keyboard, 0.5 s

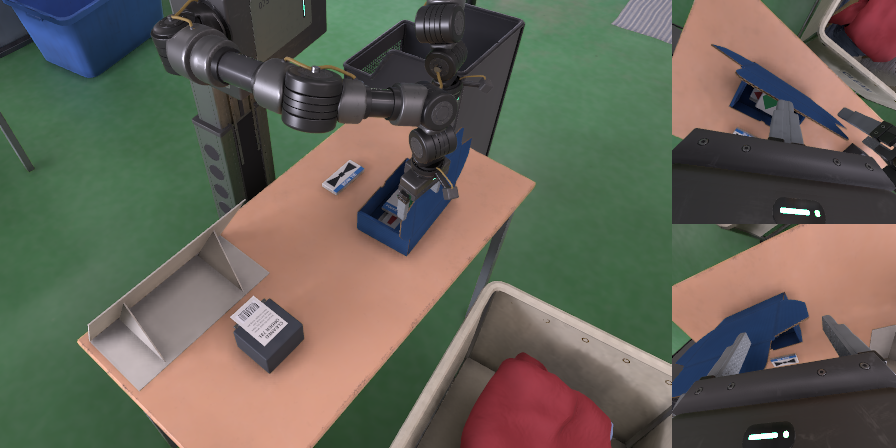R 182 994 853, -2 99 11, -73 7 -68, 101. L 259 945 1010, 15 98 -11, -28 -7 -96, 0. Base. Camera 1252, -1 78 62, 100 1 0

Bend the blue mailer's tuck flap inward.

L> a22 f11 w15
